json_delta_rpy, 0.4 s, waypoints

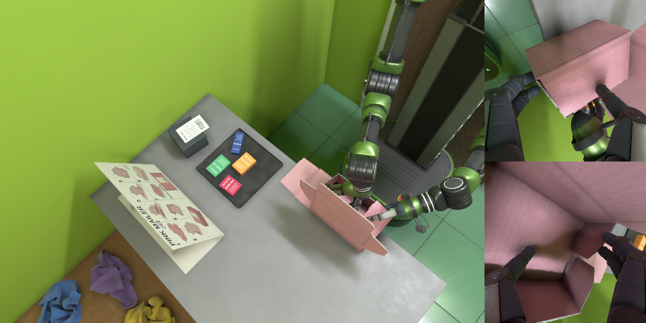R 601 -20 47, 40 -34 -85, 45 -74 50, 100, tips 0 -56 145, 12 63 145, -12 59 147. L 546 123 86, 35 -46 -81, 83 -24 50, 89, tips 0 56 145, 12 -51 147, -12 -47 147. Base. Camera 1033 159 1304, -23 -38 -90, -71 70 -12

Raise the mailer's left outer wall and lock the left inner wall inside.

{"right": {"position": {"x": 0.9, "y": -5.6, "z": -14.5}, "rotation": {"roll": -1.7, "pitch": -0.1, "yaw": -0.1}, "thumb": {"thumb_x": 0.0, "thumb_y": -3.8, "thumb_z": 0.3}, "index": {"index_x": 0.0, "index_y": -6.9, "index_z": 1.6}, "middle": {"middle_x": 0.0, "middle_y": -1.4, "middle_z": 0.2}}, "left": {"position": {"x": 4.7, "y": -4.8, "z": -15.0}, "rotation": {"roll": 8.5, "pitch": 15.4, "yaw": -3.8}, "grip": 0.66, "thumb": {"thumb_x": 0.0, "thumb_y": -6.5, "thumb_z": 0.4}, "index": {"index_x": 0.0, "index_y": -0.7, "index_z": 0.0}, "middle": {"middle_x": 0.0, "middle_y": 0.6, "middle_z": -0.9}}, "base": {"forward": -0.1, "left": 0.1, "turn_left": 0.0}}
